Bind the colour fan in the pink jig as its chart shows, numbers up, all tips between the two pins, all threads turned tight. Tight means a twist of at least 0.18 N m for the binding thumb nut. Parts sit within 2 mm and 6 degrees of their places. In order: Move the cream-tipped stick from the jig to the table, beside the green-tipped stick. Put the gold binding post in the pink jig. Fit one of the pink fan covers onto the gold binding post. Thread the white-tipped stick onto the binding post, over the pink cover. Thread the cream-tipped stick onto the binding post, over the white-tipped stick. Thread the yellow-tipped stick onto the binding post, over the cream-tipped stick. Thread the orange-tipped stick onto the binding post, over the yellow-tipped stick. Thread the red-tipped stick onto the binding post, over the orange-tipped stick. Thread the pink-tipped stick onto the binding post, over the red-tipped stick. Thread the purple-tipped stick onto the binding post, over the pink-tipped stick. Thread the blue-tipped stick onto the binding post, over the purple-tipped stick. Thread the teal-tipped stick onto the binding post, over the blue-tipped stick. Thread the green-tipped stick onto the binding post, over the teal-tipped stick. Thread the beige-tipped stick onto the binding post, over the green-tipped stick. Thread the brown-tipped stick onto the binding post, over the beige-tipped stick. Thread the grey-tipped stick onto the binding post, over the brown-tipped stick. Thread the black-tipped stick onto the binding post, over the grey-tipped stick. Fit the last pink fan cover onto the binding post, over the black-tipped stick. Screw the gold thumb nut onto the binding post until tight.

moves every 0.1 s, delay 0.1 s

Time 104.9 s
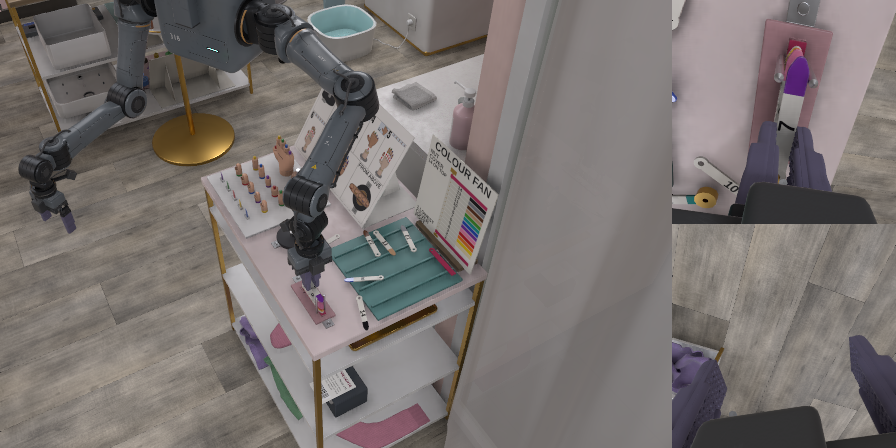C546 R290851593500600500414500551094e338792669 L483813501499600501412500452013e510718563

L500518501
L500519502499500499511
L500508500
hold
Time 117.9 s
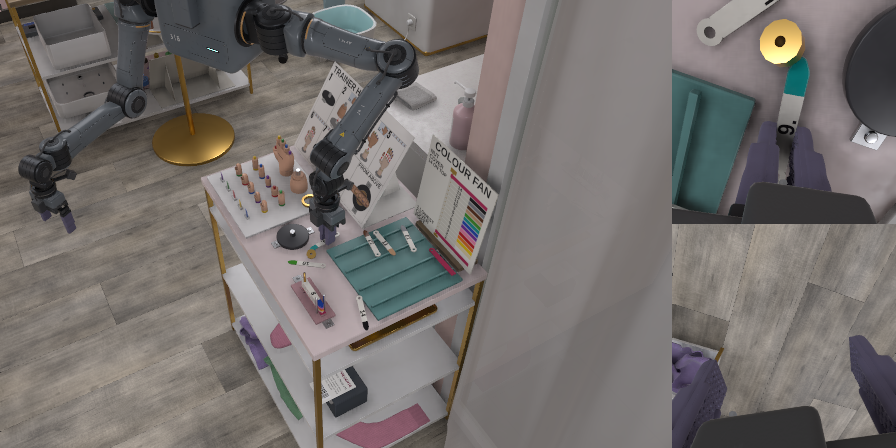C546 R290852593500600500414500551094e338792669 L493824550500600500436500577013e536715593

L494480462500468500500
L492482451500461500500
L492485449500458500500
L492486449500458500500
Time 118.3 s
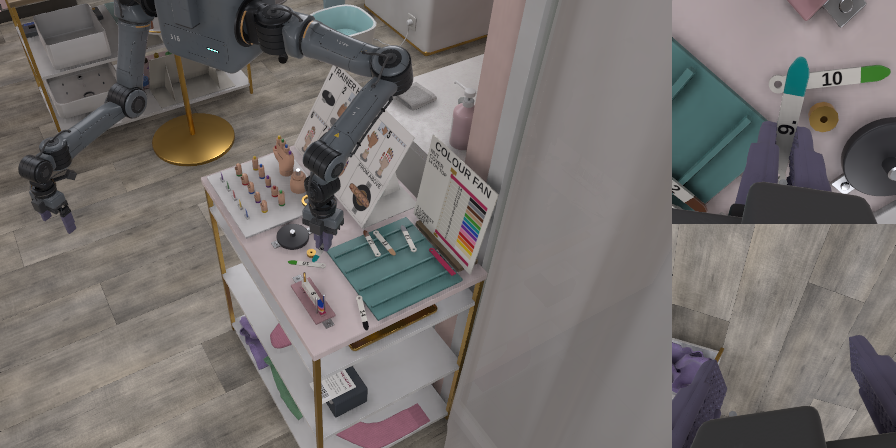C546 R290851593500600500414500551094e338792669 L490816533500600500407500537013e533715587

L492486450500458500500
L492487451500459500500e473499469
L493488455500462499500e471498472
L495493465499472499500e477499480
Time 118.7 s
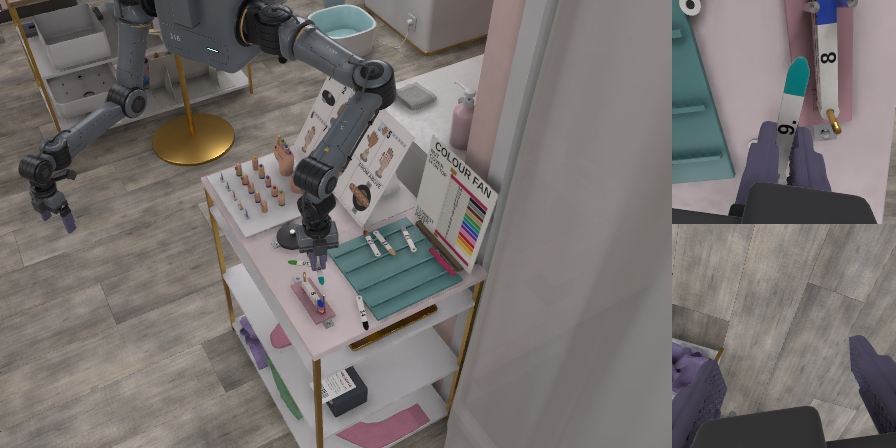C546 R290851593500600500414500551094e338792669 L486809511499600501404500474013e521716573

L497500479499482500500
L499502490499491500500
hold
L500500500500500500500
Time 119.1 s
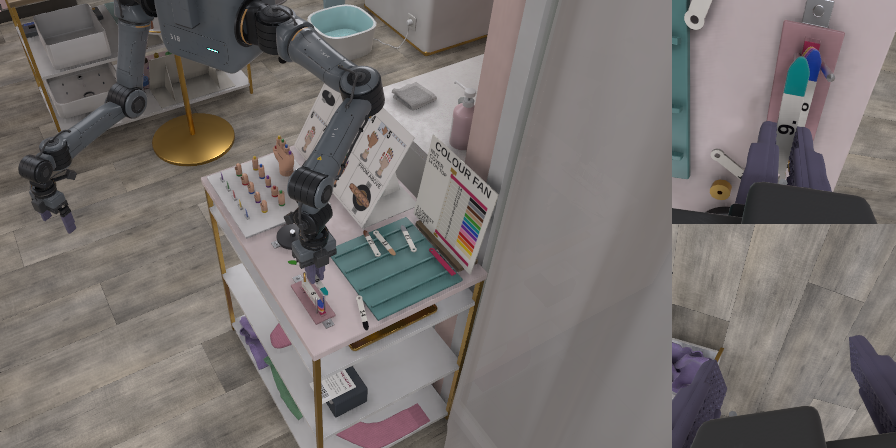C546 R290852593500600500414500551094e338792669 L485809503500600500413500451013e514716566

hold
L499500500
L494500497
L490501495
L493502496
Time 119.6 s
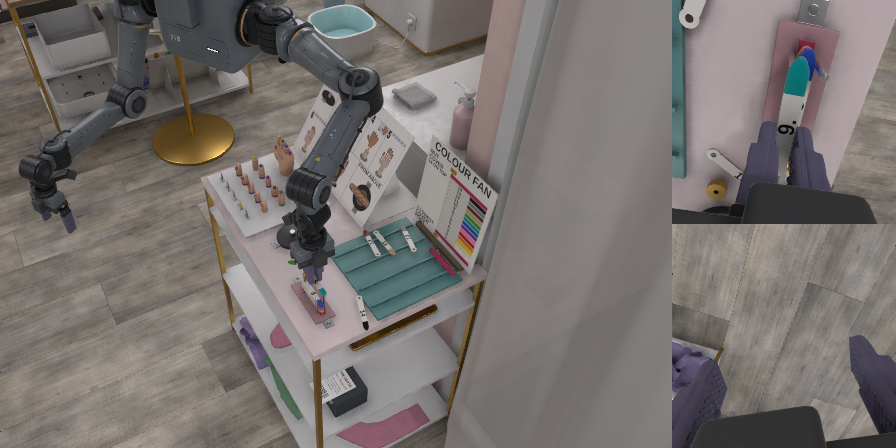C546 R290852593500600500414500551094e338792669 L484809502500600500413500451013e513716565

L498503498
L500505500
L500507501
L500510500
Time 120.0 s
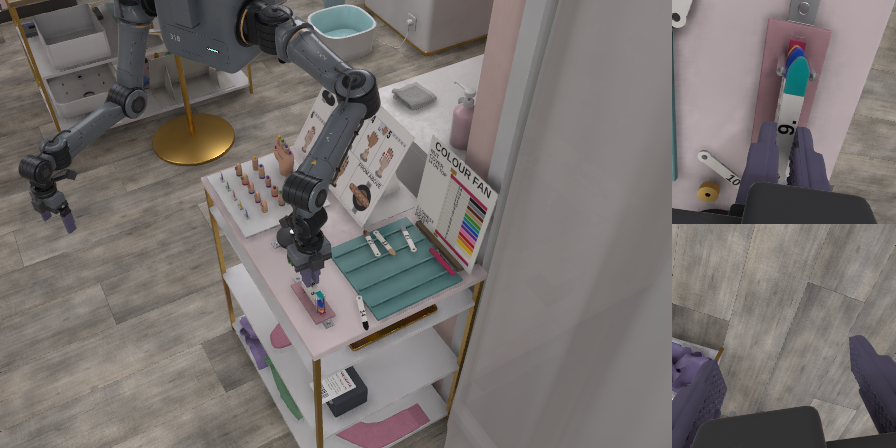C546 R290852593500600500414500551094e338792669 L483811501500600500413500451013e511717564

L500513500
L500514500
L500514500500500500511
L500508500
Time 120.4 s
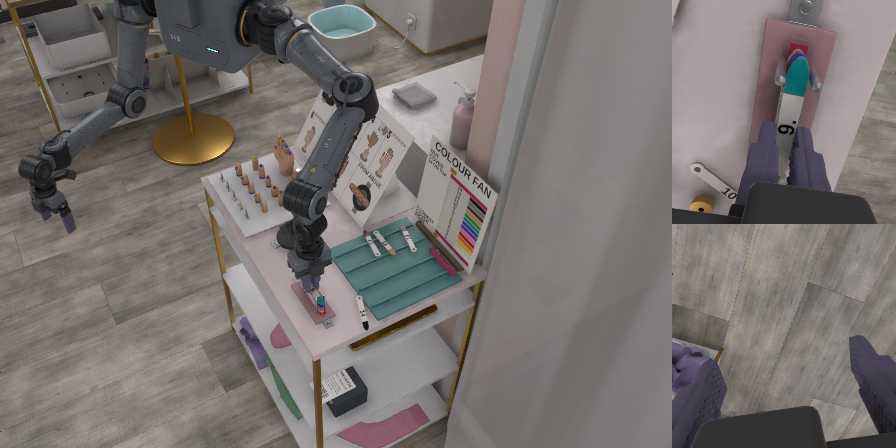C546 R290852593500600500414500551094e338792669 L482817501500600500413500451013e510719563

hold
hold
hold
hold
L500488500500500500503
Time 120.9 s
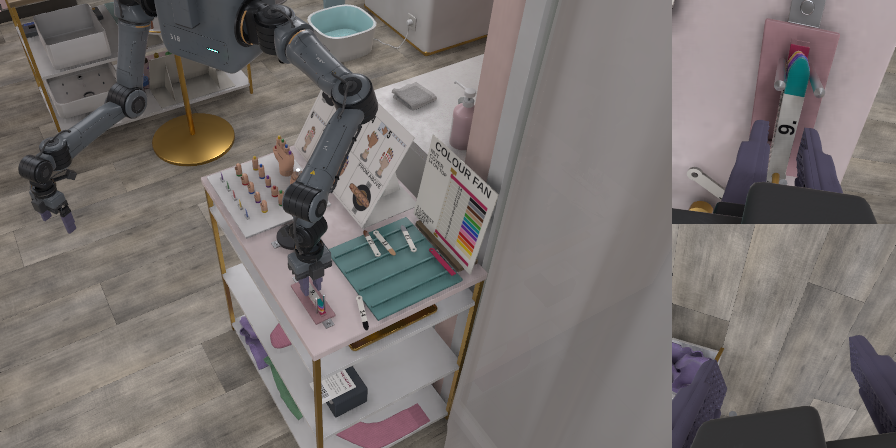C546 R290852593500600500414500551094e338792669 L482818501500600500413500451024e510719563

L500475501500503500500
L501472507500516500500
L502477514500530500500
L502487517500538500500
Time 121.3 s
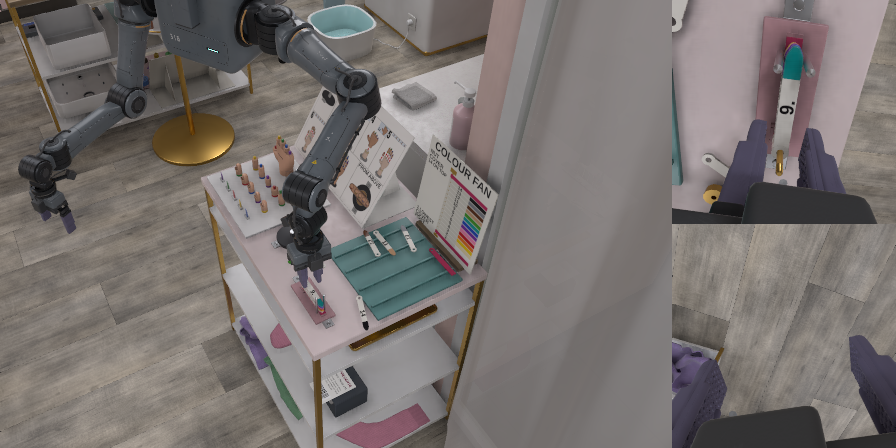C546 R290851593500600500414500551094e338792669 L482809503500600500408500461027e513717565

L501496518501541500500
L501501519501542500500
L502502519500542500500
L502503519500542500500
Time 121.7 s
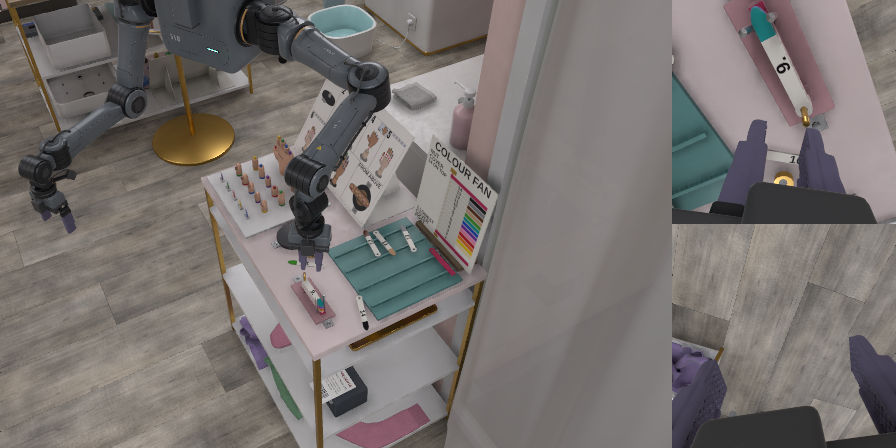C546 R290851593500600500414500551094e338792669 L483806511500600500402500522027e519715570

L501503519500542500500
L501503519500542500500
L502504519500542500500
L502506519501543500500
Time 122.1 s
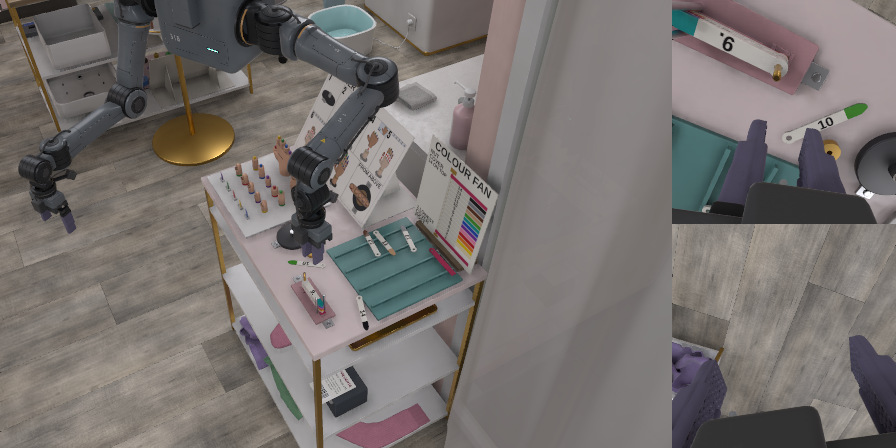C546 R290851593500600500414500551094e338792669 L484807519500600500436500577027e524715575

L502508518501542500500
L501515517500539500500
L501522515500533500500
L501524509500520500500
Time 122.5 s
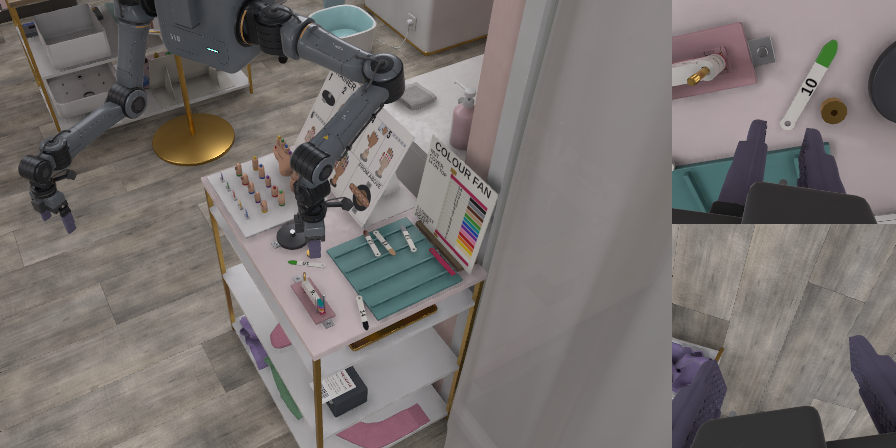C546 R290852593500600500414500551094e338792669 L484812527500600500495500600027e527716579

L500521503500508501500
L500512500
hold
hold
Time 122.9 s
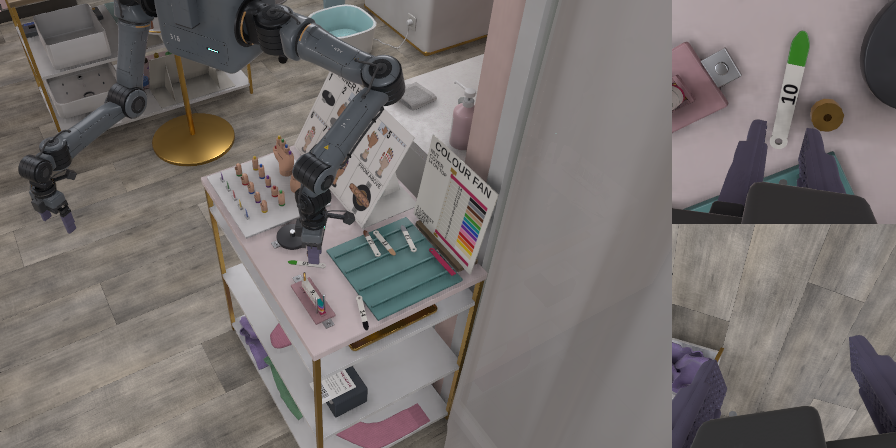C546 R290851593500600500414500551094e338792669 L485820530500600501514499599027e527717579

L506506499
L511512498500501500500
L509514499
L503513500499501500500
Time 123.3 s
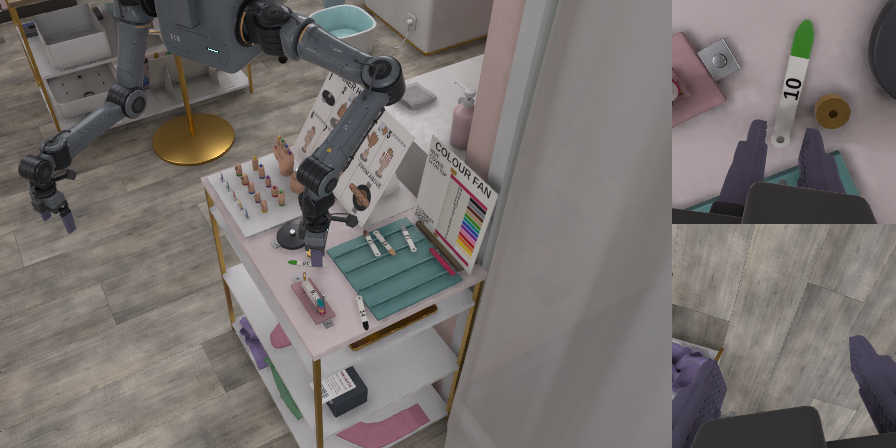C546 R290852593500600500414500551094e338792669 L487823529500600501514499599027e527717579

L501510500
L500505500
L500502500
hold
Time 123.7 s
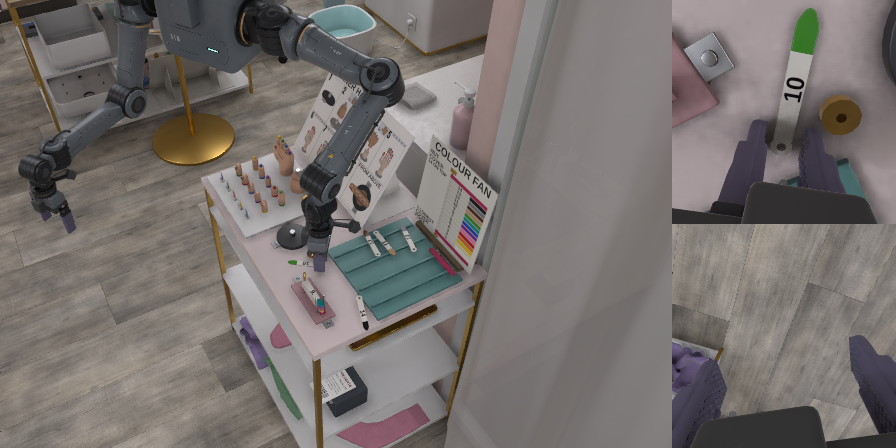C546 R290852593500600500414500551094e338792669 L488827529500600500515500599027e527718578

hold
L500500500500500500473
hold
hold
hold
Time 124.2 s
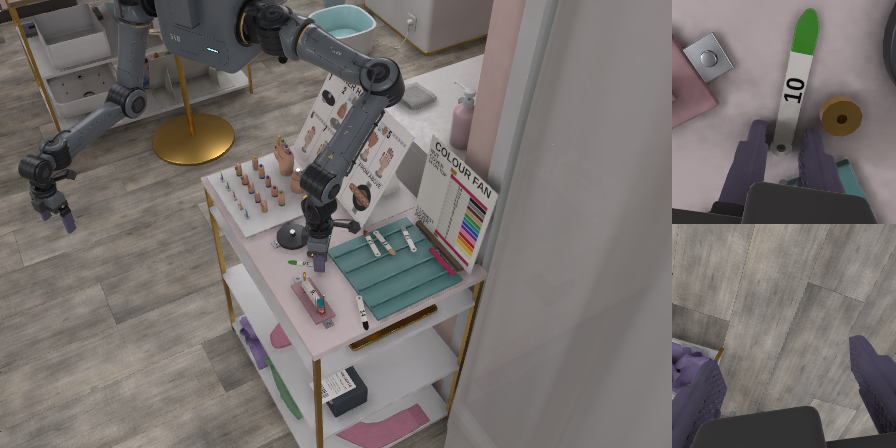C546 R290852593500600500414500551094e338792669 L488827529500600500515500599020e526718578

hold
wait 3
L500489500
L500476500
L501465499501498499500
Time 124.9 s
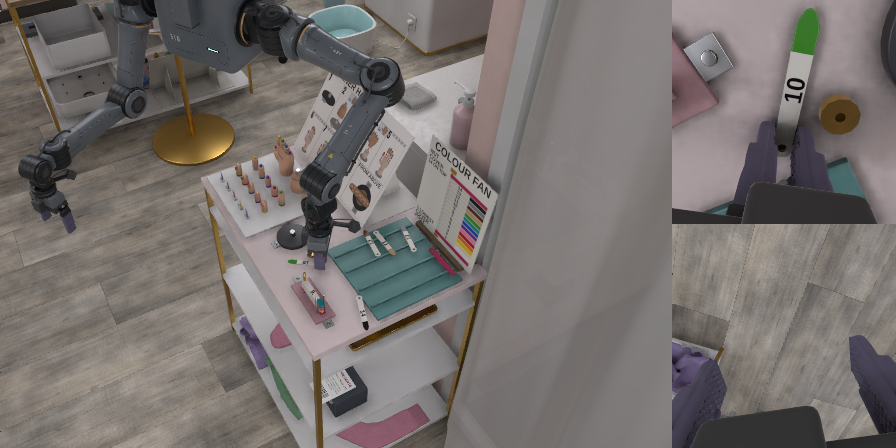C546 R290852593500600500414500551094e338792669 L488825529500600500515500599014e527718579

L500460497501494500500
L498467492500481500500
L498479488500468500500
L497490485501462500500
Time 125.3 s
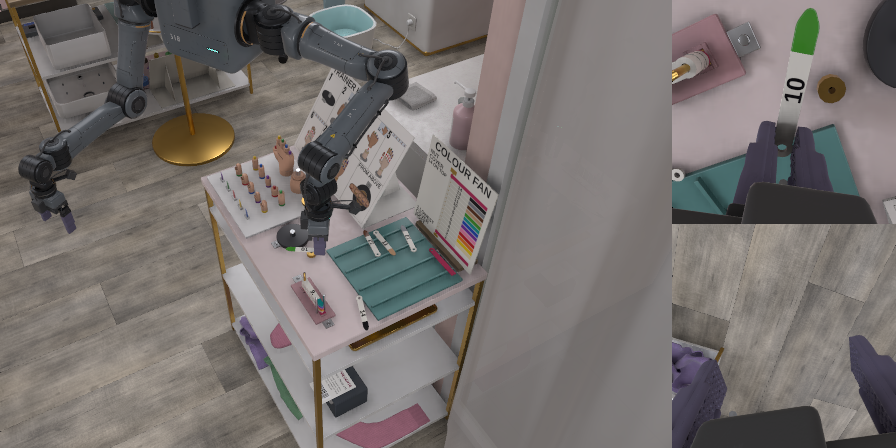C546 R290852593500600500414500551094e338792669 L488810528500600500501500600014e529715582

L498497485501461500500
L497500485500462500500
L498501485500462499500
L498501485500461500500
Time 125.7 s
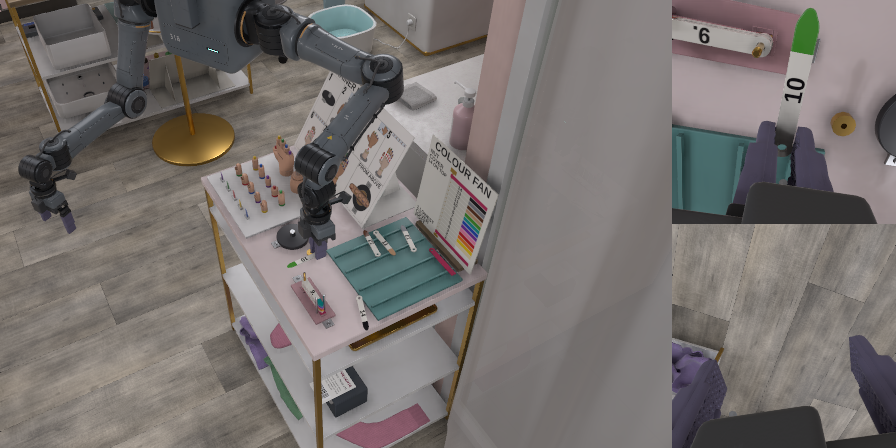C546 R290851593500600500414500551094e338792669 L487807521500600500445500583014e526716578

L498501485499461500500
L498501485499461500500
L497501485500461500500e490499488
L497502485500462500500
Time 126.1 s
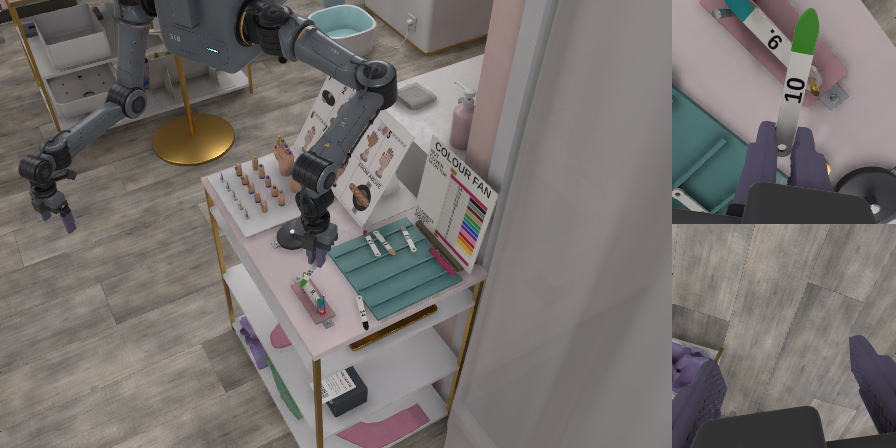C546 R290852593500600500414500551094e338792669 L486808514500600500407500537014e522717573

L498501485499462500500
L499502487500463500500
L498501487500466500500
L498501490500474500500
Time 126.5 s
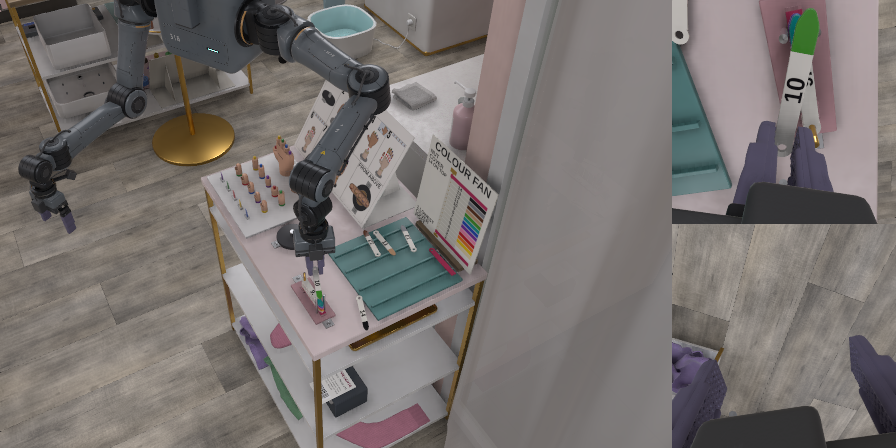C546 R290852593500600500414500551094e338792669 L485809508500600500402500479014e518718569

L499500493500482500500
L500500497500491500500
L500500499
hold
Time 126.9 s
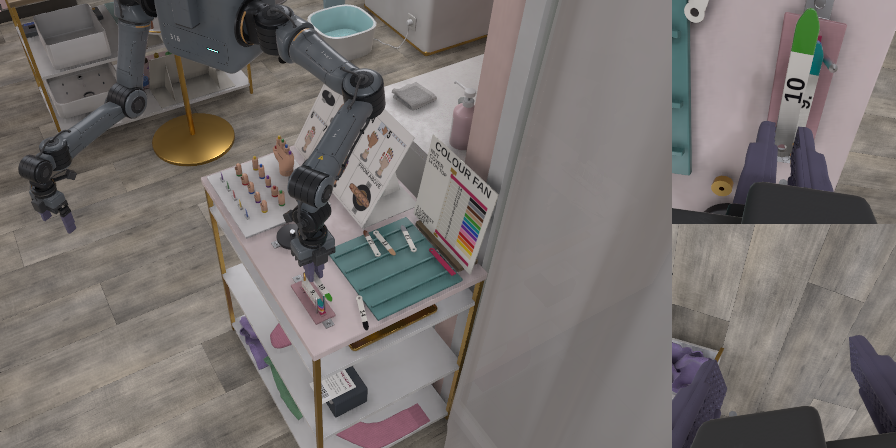C546 R290852593500600500414500551094e338792669 L485809504500600500412500452014e515718567

L500500500500500500500
L499500500
L495500503
L490501505
L488501506
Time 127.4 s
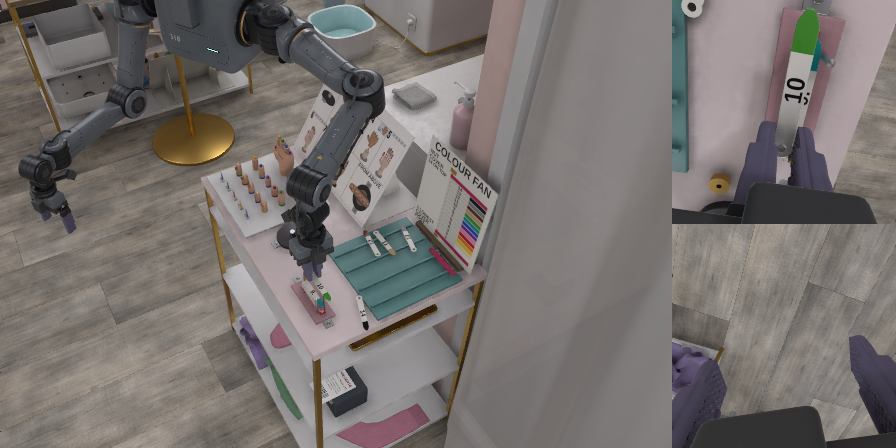C546 R290852593500600500414500551094e338792669 L483809505500600500412500452014e515718567

L489501506
L494502504
L498503501
L500504500
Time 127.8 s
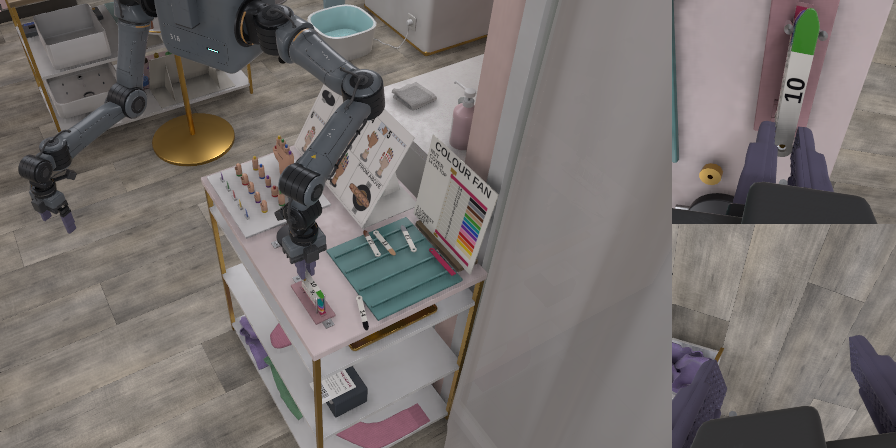C546 R290852593500600500414500551094e338792669 L479810507500600500412500452014e515719567

L500506500500499499500
L500509500
L500511500
L500513500
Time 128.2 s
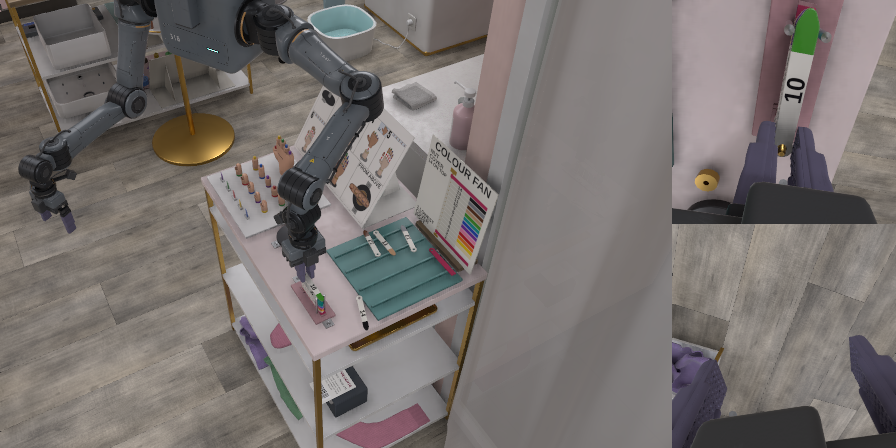C546 R290851593500600500414500551094e338792669 L479813507501600500413501451015e514720566

L501516501499500500511
L500511502
L500502500500500500500
hold
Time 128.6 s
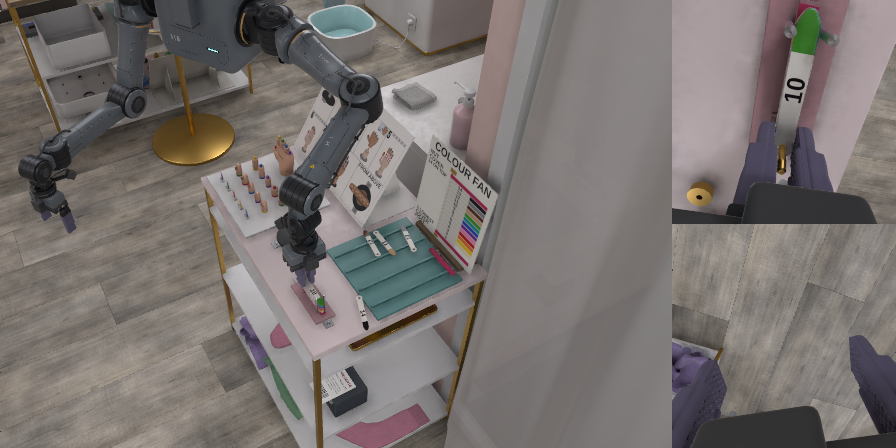C546 R290852593500600500414500551094e338792669 L479817507501600500413500451017e514721566

hold
L500500501
hold
hold
hold
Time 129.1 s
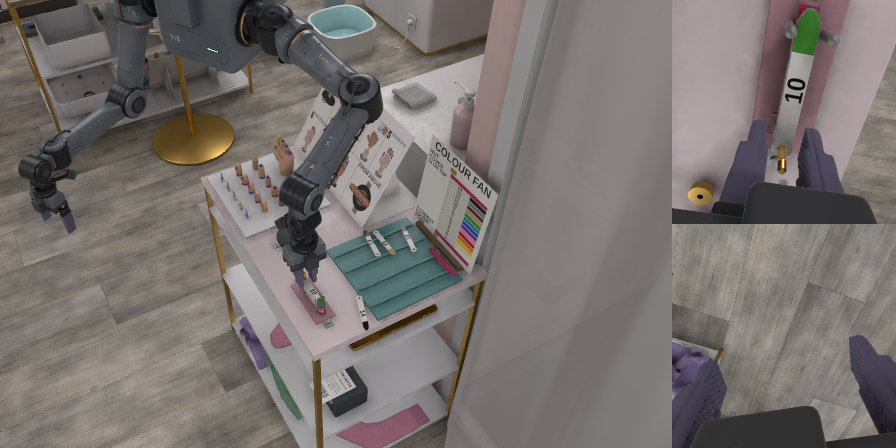C546 R290852593500600500414500551094e338792669 L479817507501600500413500451026e513721566

L500489500
L502478502
L512476509
L523480518
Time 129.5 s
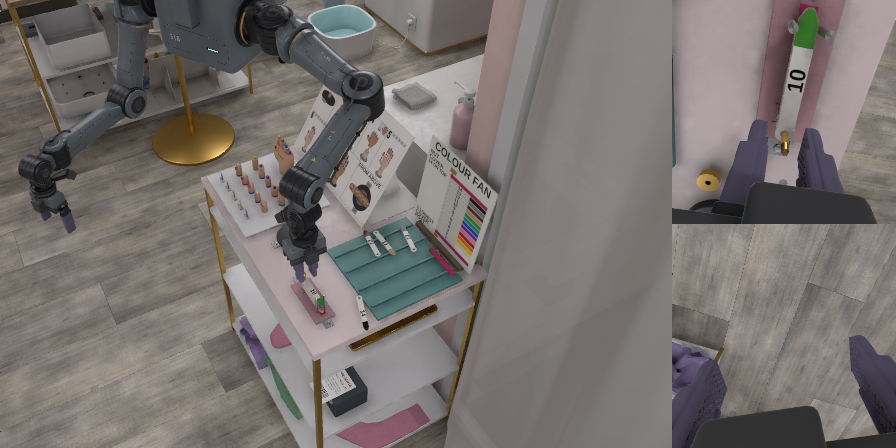C546 R290851593500600500414500551094e338792669 L480811508500600500413500451026e515720567

L532492526
L536503529
L537509530
L537509530
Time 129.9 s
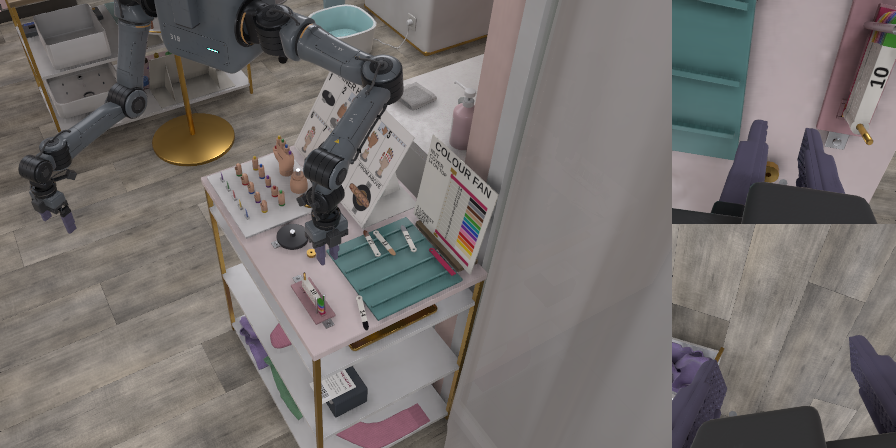C546 R290852593500600500414500551094e338792669 L495809520501600500413501451026e526716578

L537508531
Re500500501 L537508531e520494534
L538508531e517496534
L537508530500501501500
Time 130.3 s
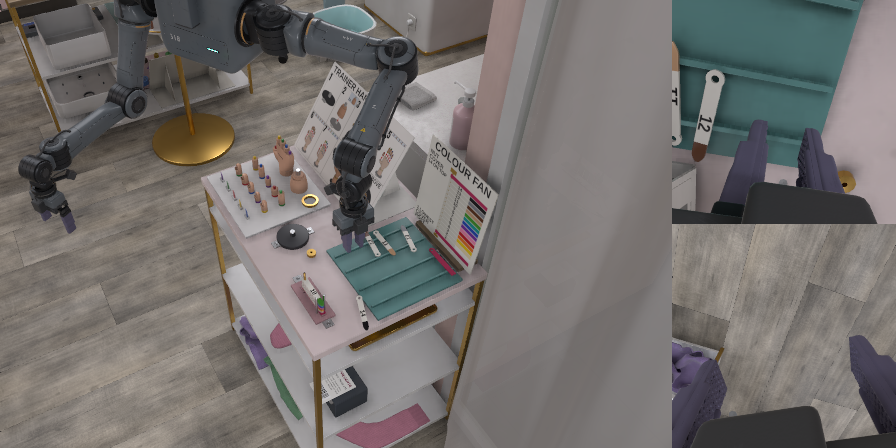C546 R290851593500600500414500551094e338792669 L511812534501600500413500451026e536713593

L536508529
L533507527
L525505521
L517503513
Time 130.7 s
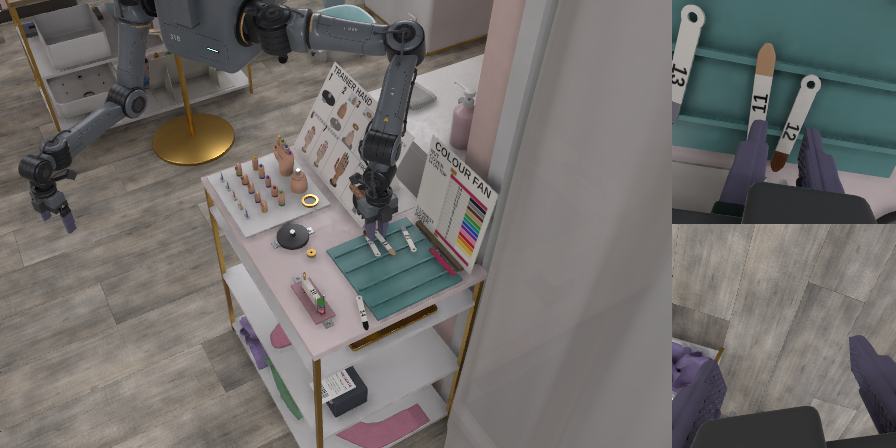C546 R290852593500600500414500551094e338792669 L527816546500600500412500452026e542709607

L508502506
L503501502
hold
hold
L500506498500500500494
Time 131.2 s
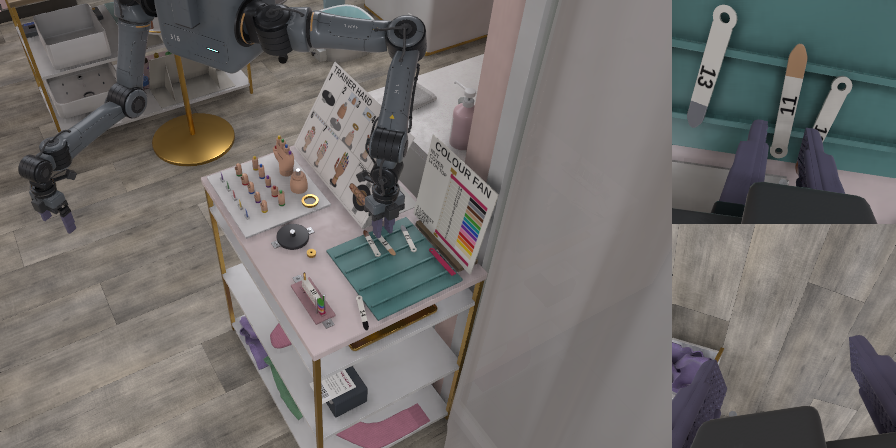C546 R290851593500600500414500551094e338792669 L530816549500600500412500452026e543708610

L501512497
L500509498
hold
L500500500
